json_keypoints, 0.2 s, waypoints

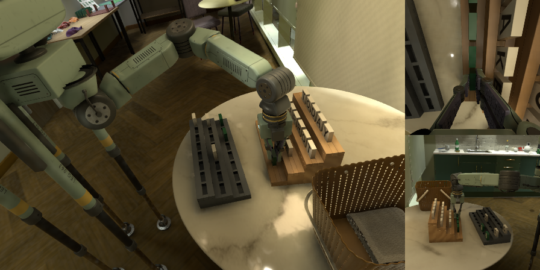R 745 -108 808, 0 0 -100, 100 -7 0, 11. Base. Camera 596 -577 1346, -9 75 -65, 98 -6 -19
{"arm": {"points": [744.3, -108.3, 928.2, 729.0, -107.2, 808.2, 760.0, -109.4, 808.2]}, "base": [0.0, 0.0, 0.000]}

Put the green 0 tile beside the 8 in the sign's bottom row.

{"arm": {"points": [744.3, -108.3, 928.5, 721.5, -106.7, 808.5, 767.5, -109.9, 808.5]}}
